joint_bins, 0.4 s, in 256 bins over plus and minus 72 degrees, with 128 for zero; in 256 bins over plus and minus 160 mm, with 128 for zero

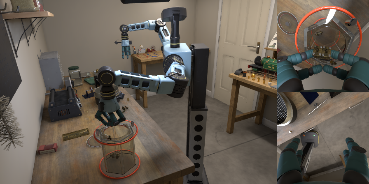R joints -15 133 24 98 -49 87 -68, 437 -332 300, -1 0 -100, 1 -100 0, 112, tips 19 -66 131, 19 66 131, -19 66 131, -19 -66 131. L joints 120 94 -101 77 -97 105 130, 357 636 204, 4 3 -100, -85 52 -2, 23, tips 19 18 109, 19 -21 110, -19 -8 104, -19 8 104. Torso joints 751. Base. Camera 139 1324 642, 12 -92 -38, -99 -11 -6

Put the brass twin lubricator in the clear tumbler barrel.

128 128 128 128 128 128 128 255 128 128 128 128 128 128 128 128 128 128 128 128 123 131 125 131 130 121 129 20 128 130 130 128 125 130 128 128 128 128 128 128 128 128 128 128
